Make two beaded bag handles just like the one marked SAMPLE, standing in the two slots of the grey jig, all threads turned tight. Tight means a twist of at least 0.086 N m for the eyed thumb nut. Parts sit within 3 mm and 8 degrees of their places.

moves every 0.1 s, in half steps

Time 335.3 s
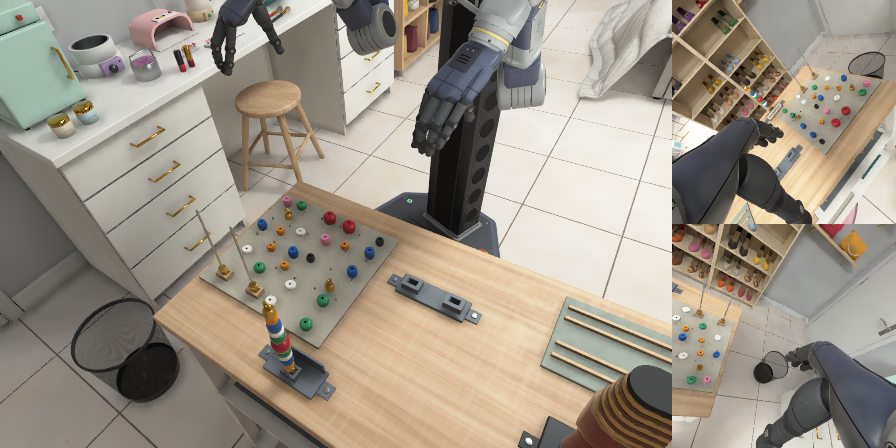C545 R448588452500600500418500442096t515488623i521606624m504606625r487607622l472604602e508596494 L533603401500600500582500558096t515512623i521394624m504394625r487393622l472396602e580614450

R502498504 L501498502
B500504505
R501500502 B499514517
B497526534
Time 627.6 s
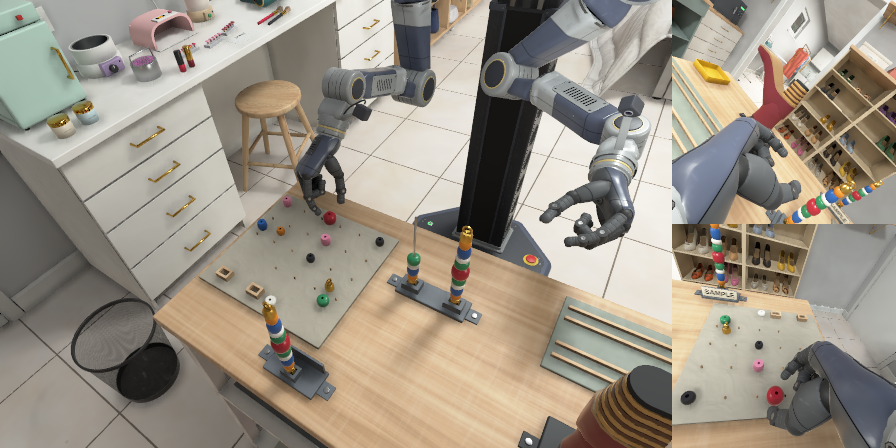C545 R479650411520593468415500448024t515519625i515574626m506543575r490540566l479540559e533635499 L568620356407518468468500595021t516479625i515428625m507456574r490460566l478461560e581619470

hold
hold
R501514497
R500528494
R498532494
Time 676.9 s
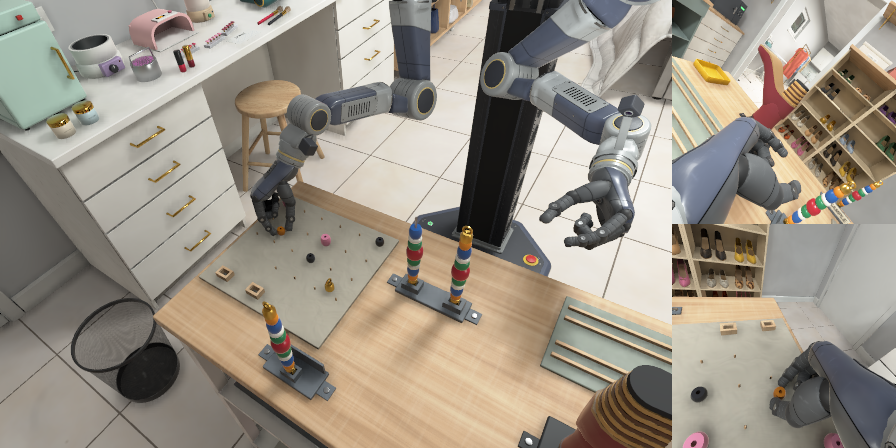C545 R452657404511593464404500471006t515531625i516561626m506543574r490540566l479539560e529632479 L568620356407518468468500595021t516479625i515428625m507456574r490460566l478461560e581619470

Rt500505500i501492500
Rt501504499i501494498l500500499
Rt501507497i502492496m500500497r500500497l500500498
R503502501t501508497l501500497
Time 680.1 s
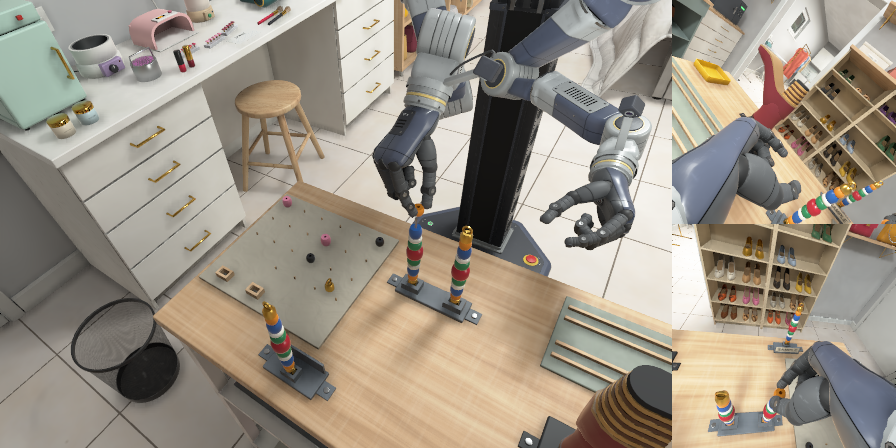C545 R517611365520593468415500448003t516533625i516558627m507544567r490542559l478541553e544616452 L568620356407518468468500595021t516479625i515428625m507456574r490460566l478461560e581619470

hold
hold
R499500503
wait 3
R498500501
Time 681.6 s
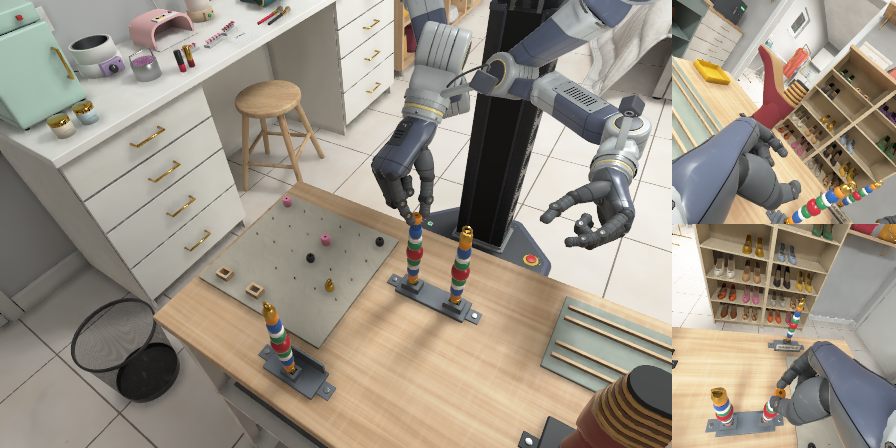C545 R516616364520593468415500448003t515532625i516558627m507544567r490542559l478541553e543618454 L568620356407518468468500595021t516479625i515428625m507456574r490460566l478461560e581619470

R501512502
hold
hold
hold
Rt501508498i500492498m500500501
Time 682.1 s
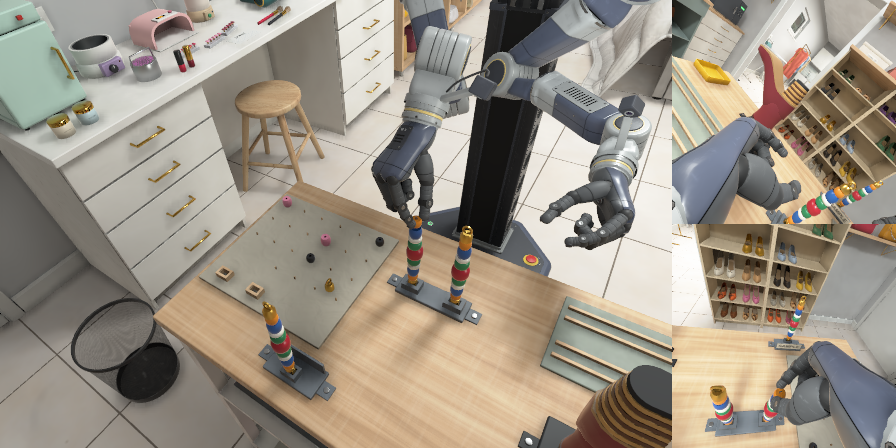C545 R516617364520593468415500448003t515532625i516558627m507544566r490542559l478541553e543619455 L568620356407518468468500595021t516479625i515428625m507456574r490460566l478461560e581619470

R499500503i501492498r500500501l501499501
R499504503
R501506502t501506498i501493498
Rt501502499i500498499l500501500
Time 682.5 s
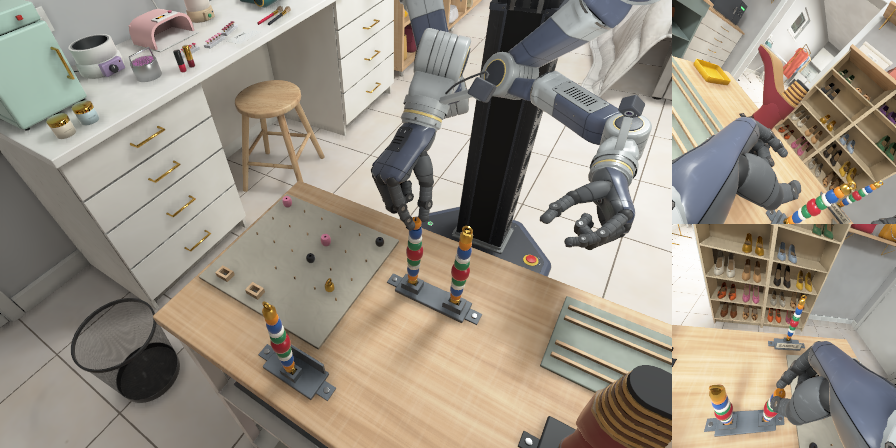C545 R516618364520593468415500448004t515532625i516558627m507544567r490542560l479540554e543619455 L568620356407518468468500595021t516479625i515428625m507456574r490460566l478461560e581619470

Rt500499500i499501500r500500499
Rt500498500i500502500l500501499
Rt500497500i500503500l500500499
Rt500496500i500504500
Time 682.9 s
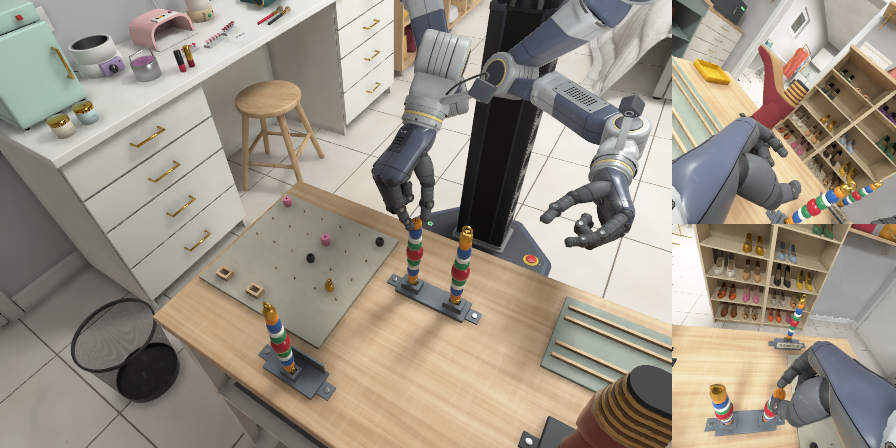C545 R516618364520593468415500448007t515530625i516560627m507544567r490542559l478541553e543619455 L568620356407518468468500595021t516479625i515428625m507456574r490460566l478461560e581619470

Rt500491500i499511499m500500502r500500502l500499502
Rt500495500i499508499r500500503l500500503
Rt500498499m500500502r500500504l501499505
Rt500501499m500500502
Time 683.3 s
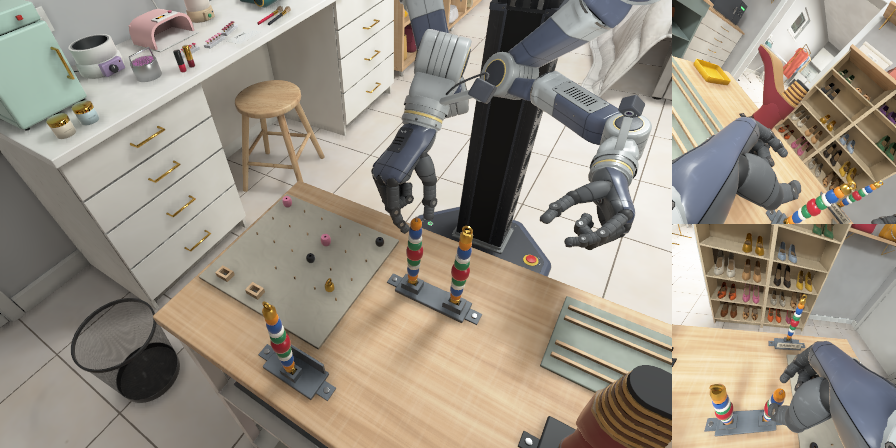C545 R516618364520593468415500448018t515524625i515569626m507544569r490542562l478540556e543619455 L568620356407518468468500595021t516479625i515428625m507456574r490460566l478461560e581619470

Rm500500502r500500502
Rt500501500i500499500m499500502r500500502l500500501
Rm499500502l500499501
Rm500500502r500499501
Rm500500502
Rm500500502r500499501
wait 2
Rt500496501i500505501m500500505
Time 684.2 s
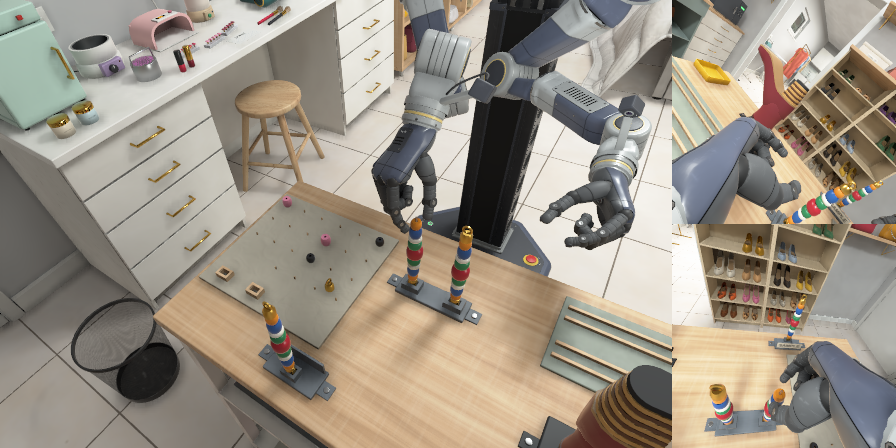C545 R516618364520593468415500448016t515525624i515569626m506543574r490540566l479539559e543619455 L568620356407518468468500595021t516479625i515428625m507456574r490460566l478461560e581619470

Rt500485502i501515502m499505522
Rt500474501i504527500m498527543
Rt500470498i508529497m498549544
Rt500477496i506521496m501550526
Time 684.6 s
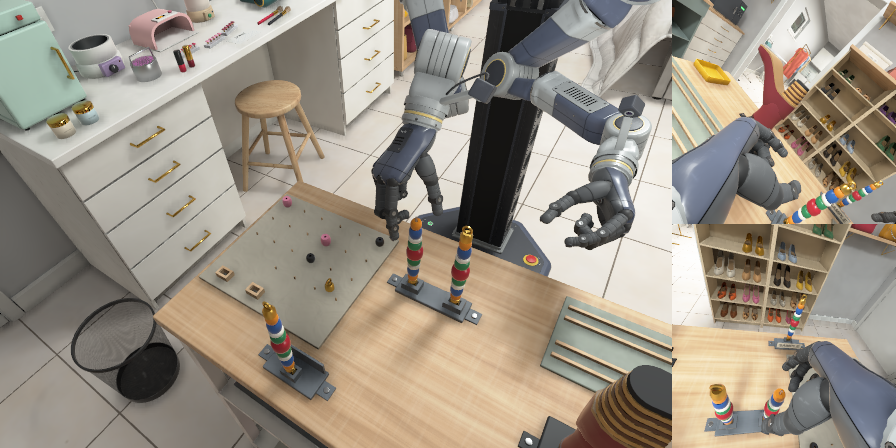C545 R516618364520593468415500448066t515500626i519596626m504568618r490540566l479539559e543619455 L568620356407518468468500595021t516479625i515428625m507456574r490460566l478461560e581619470

Ri505510498m502535508
Rm502519500
Rt500498500
hold
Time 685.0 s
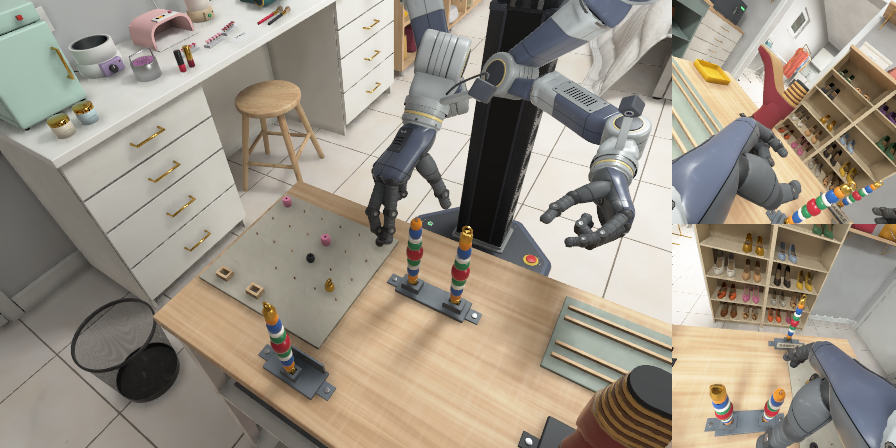C545 R516618364520593468415500448096t515488623i524606624m506605625r490540566l479539559e543619455 L568620356407518468468500595021t516479625i515428625m507456574r490460566l478461560e581619470

hold
hold
hold
Le486496493
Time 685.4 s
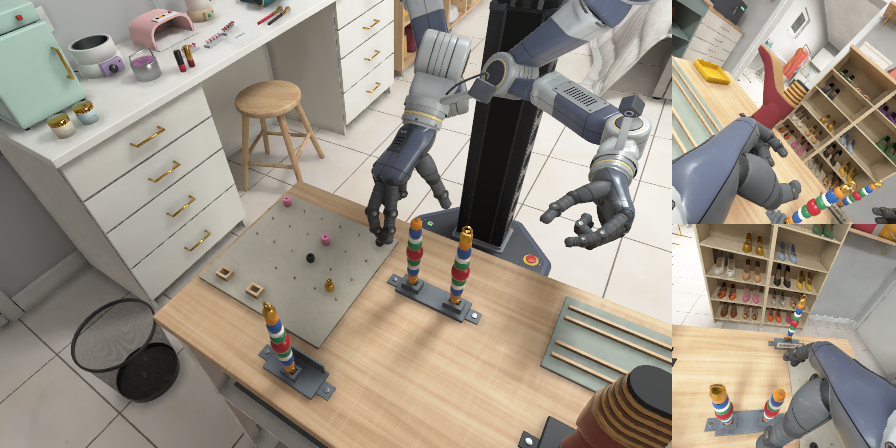C545 R516618364520593468415500448096t515487623i524606624m506606625r490540566l479539559e543619455 L568620356407518468468500595021t516479625i515428625m507456574r490460566l478461560e581619470

Le471488488
Le466484486
R497498508t500513501i500492501m500491500 L492500507i500499500
R493494514t500517501i500488501m500488500 L476500516500498500500
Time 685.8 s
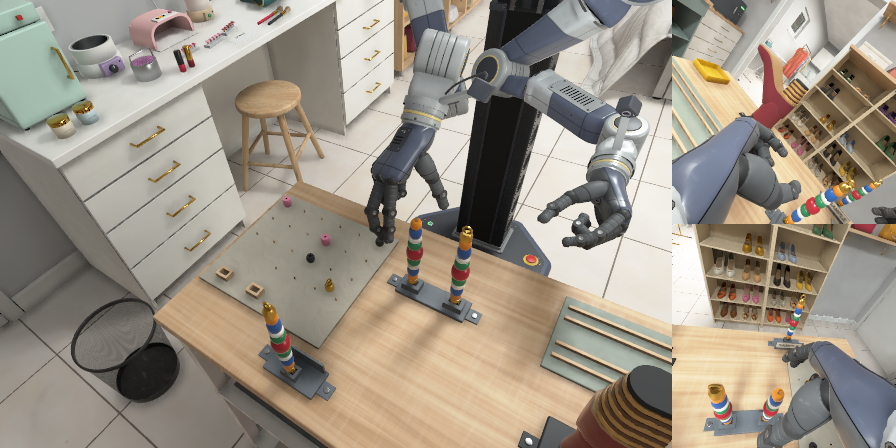C545 R516618365520593468415500448090t515495624i524600626m506601625r490540566l479539559e543619455 L567621357407518468467500595022t516479625i515428625m507456574r490460566l478461560e575616469

R488490524t500515501i500487500m500488500 L457500526498496501500
R481486534t500512500i500489500m500488500 L436500535498494501500
R472492533501496502500t500513500i500488500m500488500 L424502542500492500500
R465502525504492505500t500512500i500488500m500488500 L420502543500492500500e486432562
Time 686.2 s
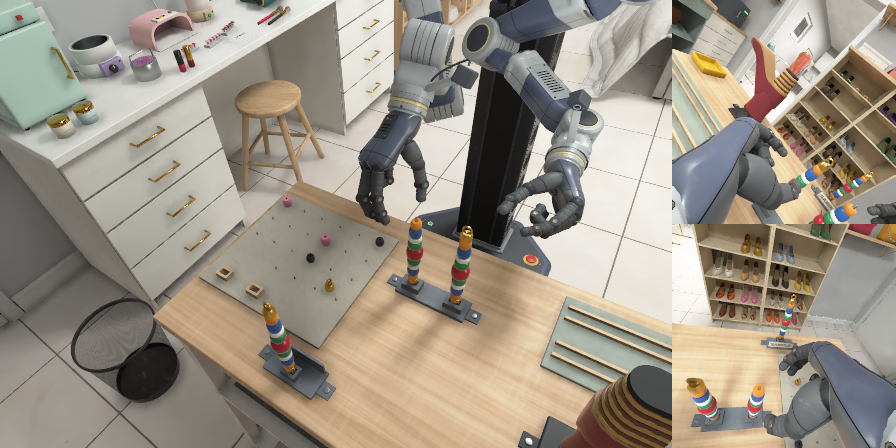C545 R510616371519593469416499446057t515512624i524584626m506585625r490540566l479539559e542621457 L552621364409517463463500593022t516479625i515427625m507456574r490460566l478461560e571605480

R465514514507488508500t500511500i500489500m500488500 L422502542500492500500
R464524502507484508500t500509500i500488500m500488500 L423502540500492500500
R465530495508484510500t500498500i500499500m500499500 L436504535500494500500
R467530494508484510500t501503499i500497499m500498499r500500499l500501499 L457502526500496500500
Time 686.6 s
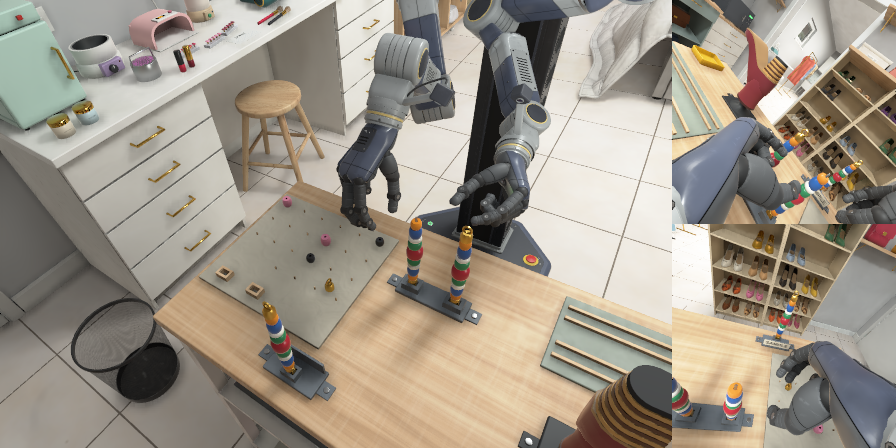C545 R502622371516596477423498437041t515519624i524574625m506575625r490540566l479539559e538622457 L537622372411517458458500591022t516479625i515427625m507456574r490460566l478461560e573595491

R467530494508484510500t500501500i500496500m500496500r499500500l500501500 L474500517500496500500e519502514
R465532495508484510500t500504500i500495500m500495500 Le511506506
R465532495508484510500t500503500m500496500r500500501l500500501
R465530495508484510500t500504500m500499500
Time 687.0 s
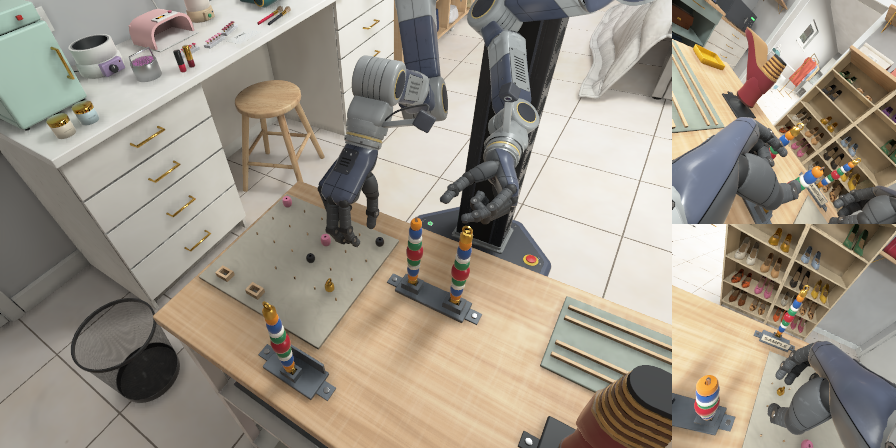C545 R494629370511598486432497427032t515523624i524570625m506570625r490540566l478539560e533622457 L535622373411518457456500590022t516479625i515427625m507456574r490460566l478461560e576595493

R467530494507484508500t500502500m500499500
R467530494507484508500t500502500i500498500m500499500l501500500
R465530495508482510500t500499500i499500500m500501500
R465530495508484510500i499500500m500499500
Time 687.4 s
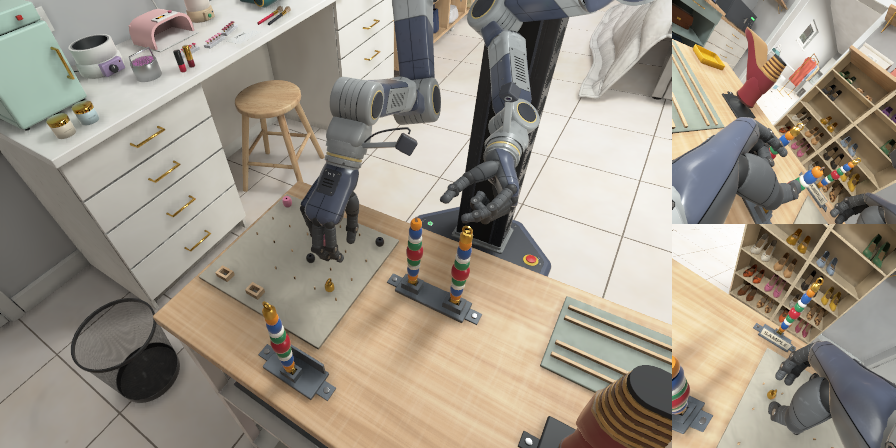C545 R486637369506600494442498418030t515525624i523569625m506570625r490540566l479539560e529621456 L535622373411518457456500590022t516479625i515427625m507456574r490460566l478461560e576595493

R467532494508484510500t500499500i500501500
R467536494508484510500i501500500m500499500
R474536495506486509500
R484536498502492506500
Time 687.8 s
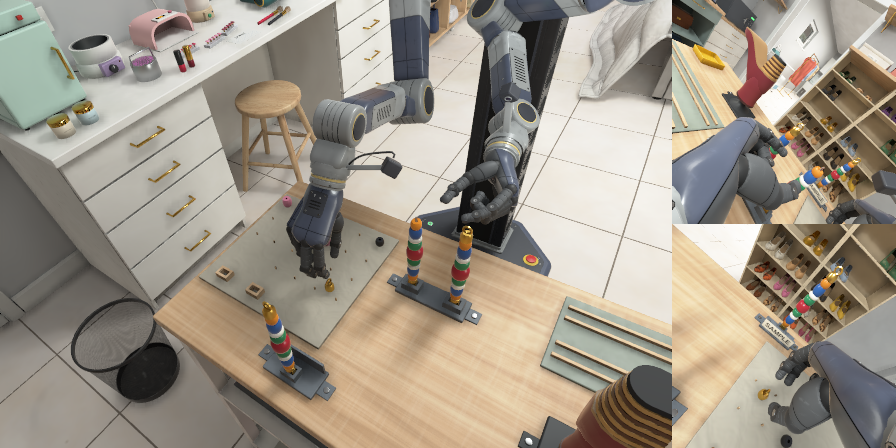C545 R479645367500600500452500412030t515524624i524569625m506569625r490540566l479539560e525620455 L535622373411518457456500590022t516479625i515427625m507456574r490460566l478461560e576595493

R494532500
R498524501500500500500
R501514502500500500500
hold
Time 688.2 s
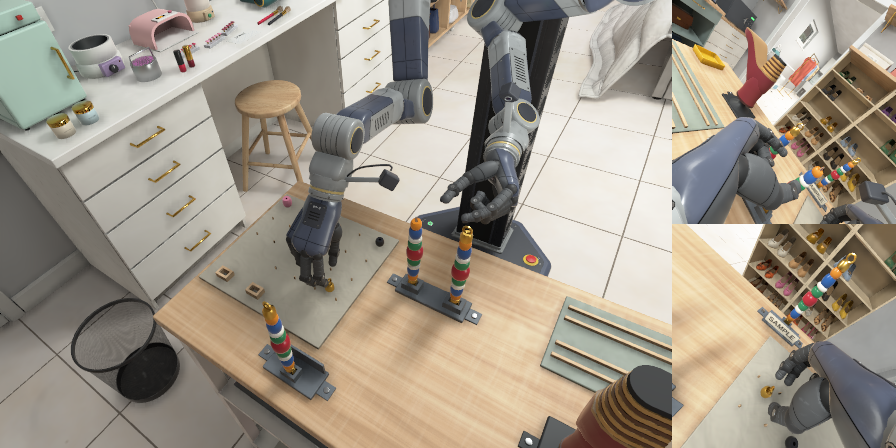C545 R478650367500600500452500412030t515524624i524569625m506569625r490540566l479539560e524621456 L535622373411518457456500590022t516479625i515427625m507456574r490460566l478461560e576595493

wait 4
R502498499
hold
hold
R503498501
hold
R503502501
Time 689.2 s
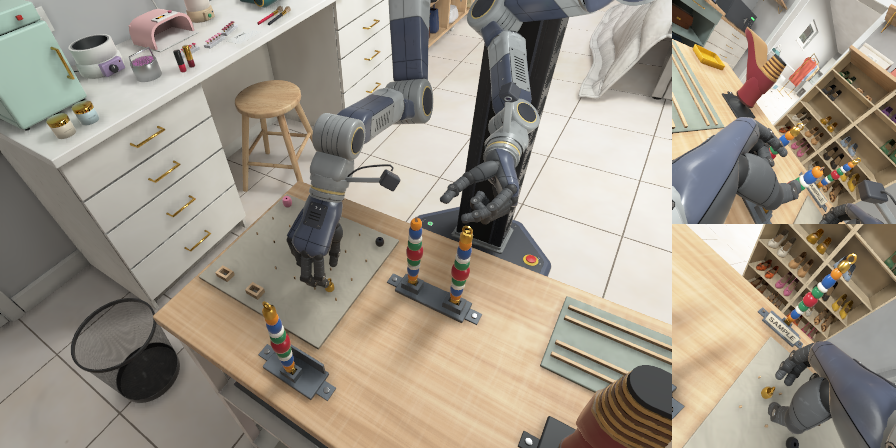C545 R478650367500600500452500412030t515524624i524569625m506569625r490540566l479539560e525621456 L535622373411518457456500590022t516479625i515427625m507456574r490460566l478461560e576595493

R504516498
R506532493
R505536496
R504530498
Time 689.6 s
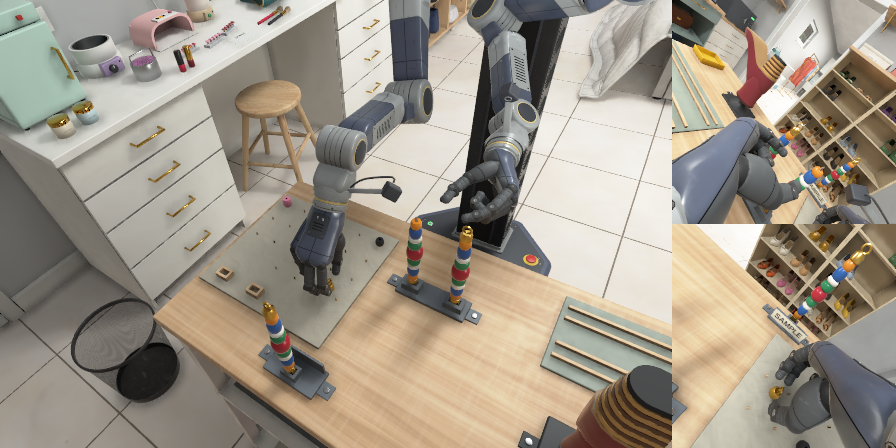C545 R479656366500600500452500412030t515524624i524569625m506569625r490540566l479539560e525622457 L535622373411518457456500590022t516479625i515427625m507456574r490460566l478461560e576595493

R503516501
R501504502
hold
Rt500504500i500496500m500496500
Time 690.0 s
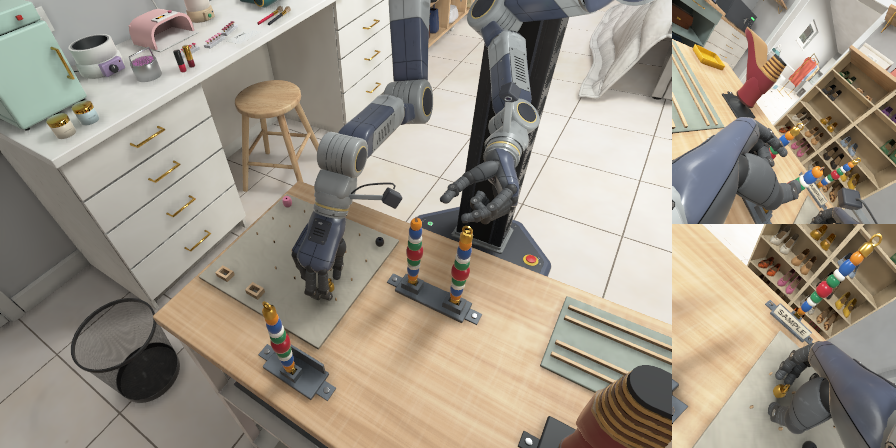C545 R479658366500600500452500412030t515524624i524569625m506569625r490540566l479539560e525622457 L535622373411518457456500590022t516479625i515427625m507456574r490460566l478461560e576595493

Ri500495500
Rt500504500i500495500m500495500
Rt500504500i500495500m500495500
Rt500504500i500495500m500496500
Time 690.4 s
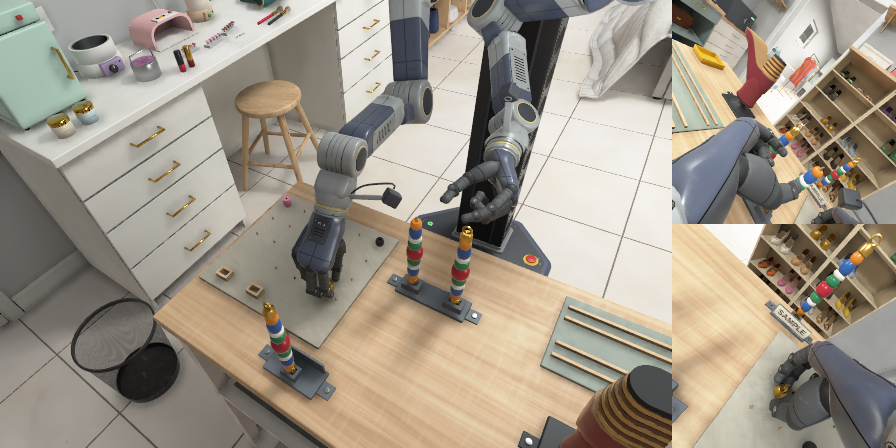C545 R479658366500600500452500412018t515529624i524563625m506563625r490540566l479539560e525622457 L535622373411518457456500590022t516479625i515427625m507456574r490460566l478461560e576595493

Rt500504500i500495500m500495500
Rt500504500i500495500m500495500
Rt500504500i500495500m500495500
Rt500499500i499494500m500501500
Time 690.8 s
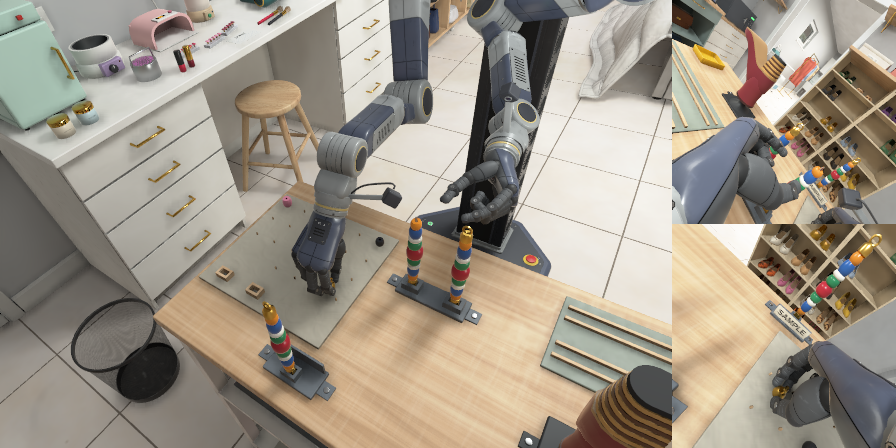C545 R479658366500600500452500412011t515532625i524557626m506559626r490540566l479539560e525622457 L535622373411518457456500590022t516479625i515427625m507456574r490460566l478461560e576595493

Rt500502499i499498499m500499499
Rt500507498i499498498m500496498r500500498l500500499
Ri499499499m500496499r500500497l500500497
Rm500497499
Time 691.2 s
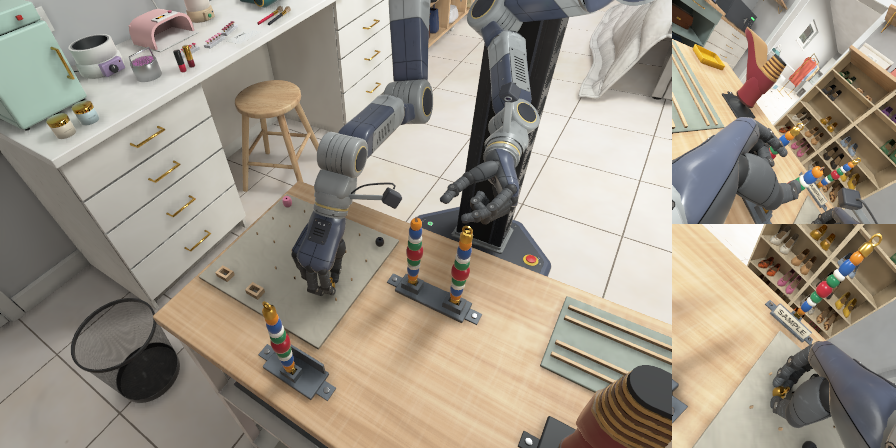C545 R479658366500600500452500412010t515533624i524557625m506559625r490540564l479539558e525622457 L535622373411518457456500590022t516479625i515427625m507456574r490460566l478461560e576595493

Rr500500497l500500497
Ri500497499r500500497
Rr500500497l500500498
hold
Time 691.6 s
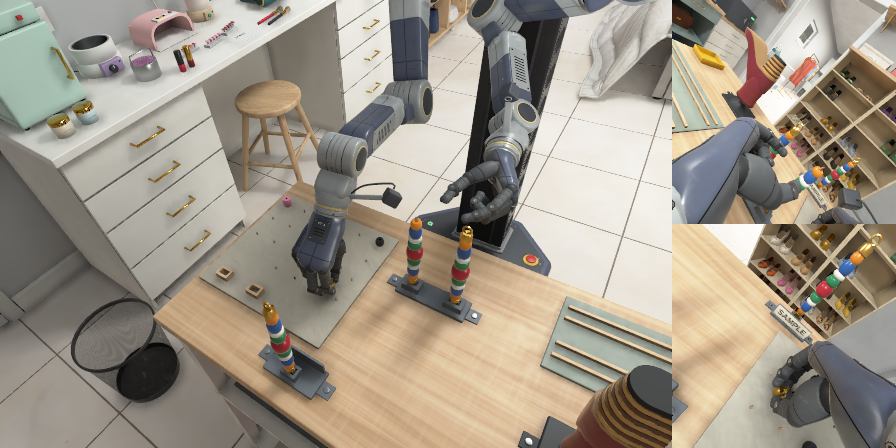C545 R479658366500600500452500412010t515533624i524557625m506559625r490540561l479540555e525622457 L535622373411518457456500590022t516479625i515427625m507456574r490460566l478461560e576595493

R503494501r500501498l500501498 L498500501
R503476501e505492491 L488502496e506516493
R503454501500498500500 L478502489e514530488
R510430498500492500500 L473504487e515536483
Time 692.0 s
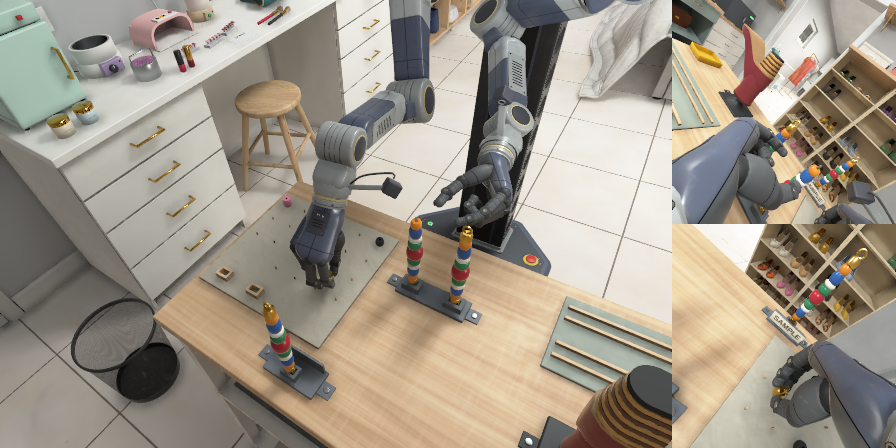C545 R479651366500600500453500412010t515533624i524557625m506559625r490541559l478540553e525621456 L531622371411518457457500590022t516479625i515427625m507456574r490460566l478461560e577599492

R520414496500486500500 L471506486e512536482
R533416497500478500500 L469504487e504526479
R543426495500470500500t500507498r499501499 L469504489e495518478
R547434494500466500500t500508498i499497499m500496498l500501499 L471506488e494518479
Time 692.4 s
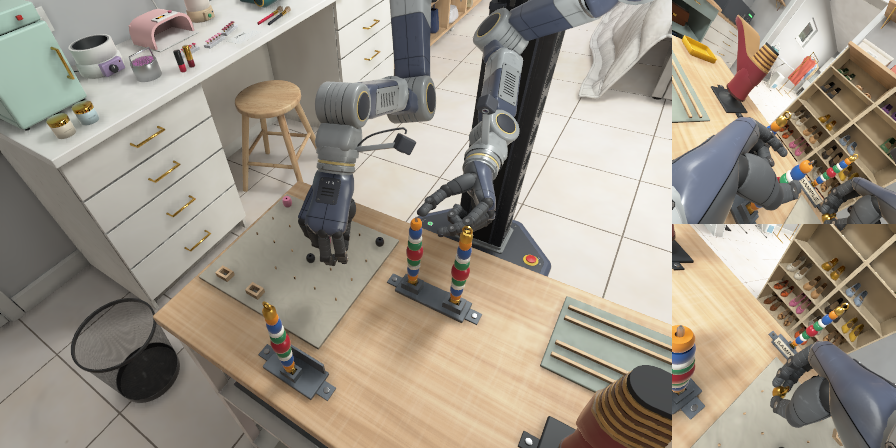C545 R487634365500600499471499404010t515533624i524557625m506559625r490542559l478541553e525618452 L524624368411517457457500590022t516479625i515427625m507456574r490460566l478461560e579605488

R547438494502464499500t500509498r500501498 L471506486e495520476
R547438494502464499500r500501498l500501498 L471504488e499520477
R547436494500466500500t500508498 L477504490e502520480
R548436496500466500500t500507498 L490502496e501512487
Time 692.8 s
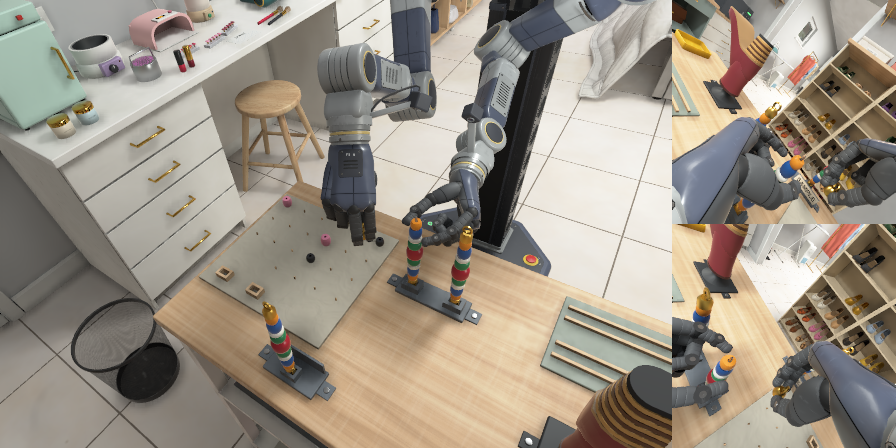C545 R497620363499600500498500400010t515533624i524557625m506559625r490543557l478542551e525613446 L518625365411518457456500590022t516479625i515427625m507456574r490460566l478461560e579609483

R548440496500466500500t500505498i500498499l501500500 L498500501e500504496
R552450496500470500500r500500501l501499501 Le499502498
R555464502502478499500m500497499 Le499500498
R550484506501488497500l500499501 Le497500499
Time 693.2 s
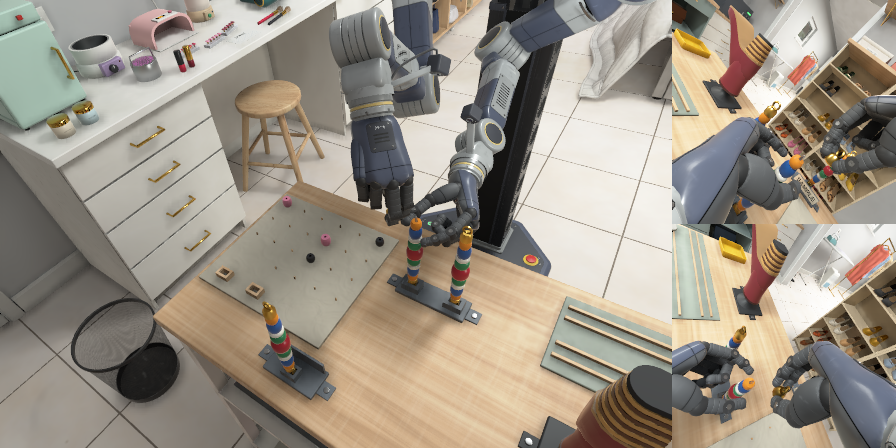C545 R509610363499600500518500402010t515533624i524557625m507559625r490542557l479541552e526607442 L518625365411518457456500590022t516479625i515427625m507456574r490460566l478461560e579610483

R541500505499496498500 Le497500499
R524504505 Le497500499
L501498502e499500498
Le499500498
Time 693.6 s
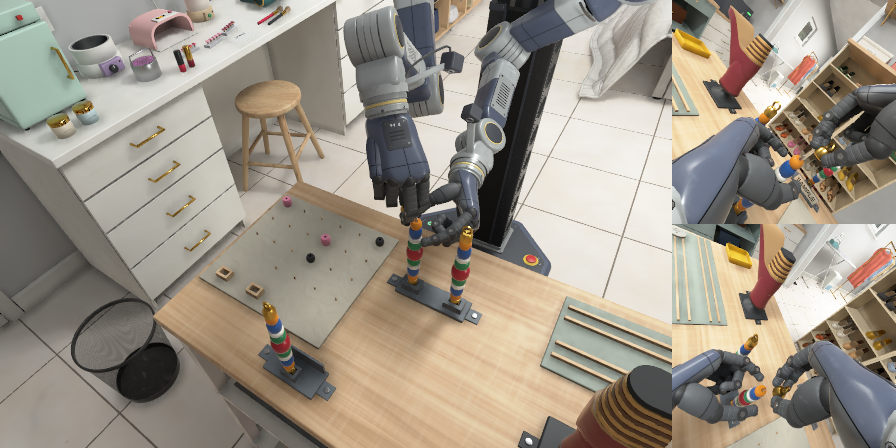C545 R513611364500600500518500402010t515533624i524557625m507559625r490542558l478541552e528609443 L518625365411517457456500590022t516479625i515427625m507456574r490460566l478461560e579610483

Le499500498
Le499500498
Le499500498
Le497500499
Le497500499
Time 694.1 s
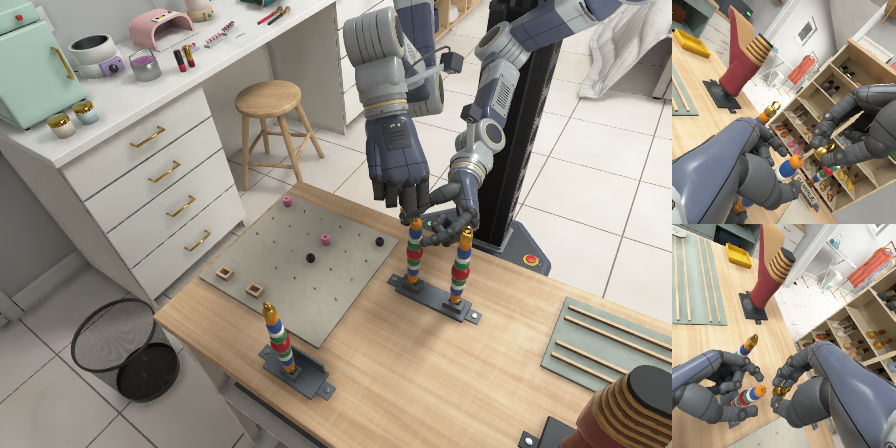C545 R513611364500600500518500402010t515533624i524557625m507559625r490542558l478541552e528609443 L518625365411518457457500590022t516479625i515427625m507456574r490460566l478461560e579610483

Le499500498
hold
hold
R519502503t500507498i499497499m499495498r500500501
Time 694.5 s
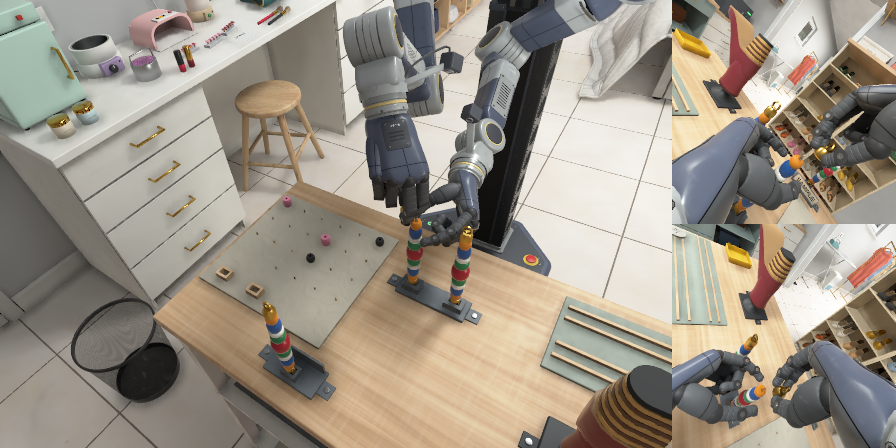C545 R513611364500600500518500402010t515533624i524557625m507559625r490542558l478541552e528609443 L518625365411517457456500590022t516479625i515427625m507456574r490460566l478461560e579610483

R530504505t501509498i499496499m499494498r500500499l500501500
R524506505t501510498l500501499
R508506503
R501506502t500509497m500495497r500501499 L501498502e494496500
